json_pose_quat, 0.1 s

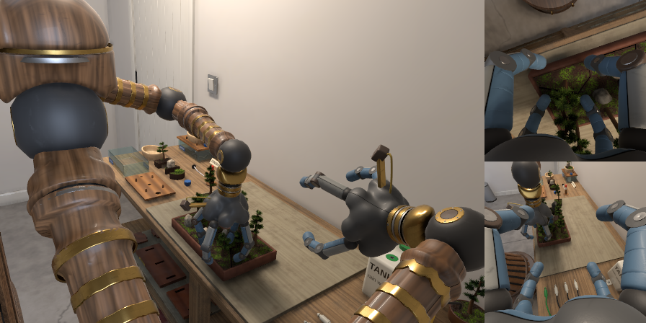R 533 -394 336, 23 91 -34, 63 -41 -66, 132, tips 0 -76 179, 76 0 179, 0 76 179, -76 0 179. L 469 -93 76, -5 9 -99, -46 88 10, 88, tips 0 54 179, 54 0 179, 0 -54 179, -54 0 178. Base. Camera -12 -808 690, 56 74 -38, 81 -58 6
{"right": {"position": [0.533, -0.394, 0.336], "rotation": [0.498, -0.790, -0.217, -0.284], "gripper": 0.132, "thumb": [0.000, -0.076, 0.179], "index": [0.076, 0.000, 0.179], "middle": [0.000, 0.076, 0.179], "ring": [-0.076, 0.000, 0.179]}, "left": {"position": [0.469, -0.093, 0.076], "rotation": [0.012, 0.235, -0.971, -0.050], "gripper": 0.088, "thumb": [0.000, 0.054, 0.179], "index": [0.054, 0.000, 0.179], "middle": [0.000, -0.054, 0.179], "ring": [-0.054, 0.000, 0.178]}, "base": [0.000, 0.000, 0.000]}

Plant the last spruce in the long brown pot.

{"left": {"position": [0.469, -0.094, 0.101]}}
